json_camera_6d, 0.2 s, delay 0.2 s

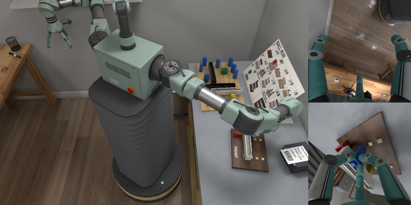R 513 149 1240, -31 55 77, 31 83 -47, 13, tips 0 -18 146, 5 3 145, -17 10 145. L -577 -376 1529, 7 64 76, 81 41 -42, 142, tips 0 82 147, 71 -41 147, -71 -41 147. Base. Camera 1170, -7 -64 -77
{"right": {"position": [0.513, 0.149, 1.240], "rotation": [0.899, -0.094, 0.428, 0.309, 0.829, -0.466], "gripper": 0.013, "thumb": [0.000, -0.018, 0.146], "index": [0.005, 0.003, 0.145], "middle": [-0.017, 0.010, 0.145]}, "left": {"position": [-0.577, -0.376, 1.529], "rotation": [0.582, -0.648, 0.491, 0.810, 0.411, -0.418], "gripper": 0.142, "thumb": [0.000, 0.082, 0.147], "index": [0.071, -0.041, 0.147], "middle": [-0.071, -0.041, 0.147]}, "base": [0.000, 0.000, 0.000]}

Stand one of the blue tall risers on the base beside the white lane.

{"right": {"position": [0.513, 0.154, 1.245], "rotation": [0.901, -0.103, 0.420, 0.312, 0.828, -0.466], "gripper": 0.000, "thumb": [0.000, -0.009, 0.142], "index": [0.001, 0.001, 0.143], "middle": [-0.007, 0.000, 0.139]}, "left": {"position": [-0.577, -0.376, 1.529], "rotation": [0.582, -0.648, 0.490, 0.810, 0.411, -0.418], "gripper": 0.142, "thumb": [0.000, 0.082, 0.147], "index": [0.071, -0.041, 0.147], "middle": [-0.071, -0.041, 0.147]}, "base": [0.000, 0.000, 0.000]}
